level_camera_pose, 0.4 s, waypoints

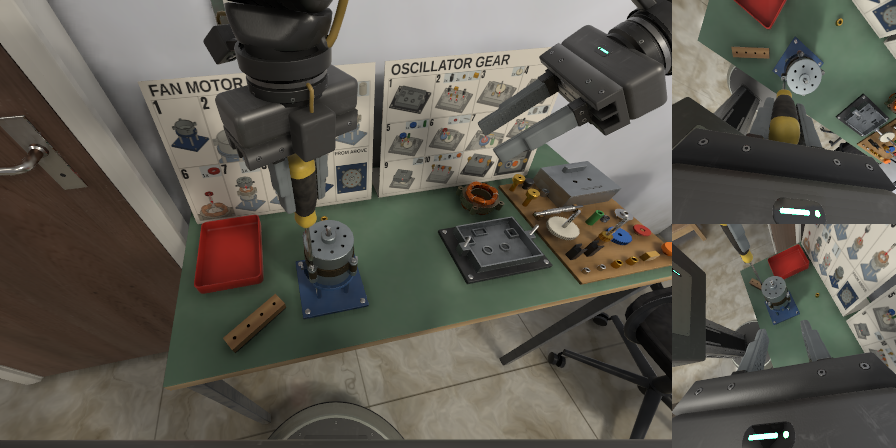R 195 192 298, -71 71 0, 1 0 100, 46. L -38 224 233, 0 100 0, 82 0 58, 29. Base. Head 0 50. Camera 508, 0 77 64, 100 0 0
R549548325429571500501500600046 L490556308500600500582500558029 B500500500 E500500

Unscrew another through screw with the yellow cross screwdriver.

R549548324 L491556308500600500591500458000
